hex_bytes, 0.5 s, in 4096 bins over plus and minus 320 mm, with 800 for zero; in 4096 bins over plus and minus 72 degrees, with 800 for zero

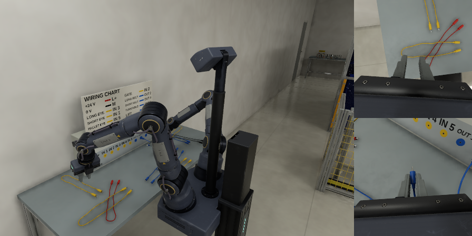R -170 775 1453, -70 71 -10, -14 0 99, 11. L -406 637 860, -26 93 27, 74 0 68, 26. Base. Camera 890, 1 37 93, 100 -2 0

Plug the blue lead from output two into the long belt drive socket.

8D193879F5A87FBA66FFF7FF7FC801800800800C3D800800800
